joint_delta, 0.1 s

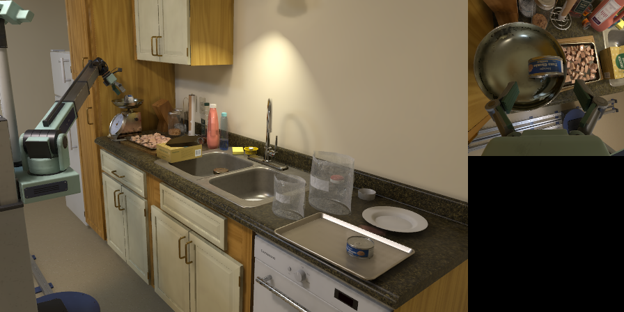R joints -54 107 245 232 -37 -98 45, 696 666 1221, 54 -26 -80, -7 -96 27, 96. Torso joints 631. Base. Camera -355 -1878 1568, 59 76 -28, 79 -61 1

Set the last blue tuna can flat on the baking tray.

R510470505505466494471500 B500500500
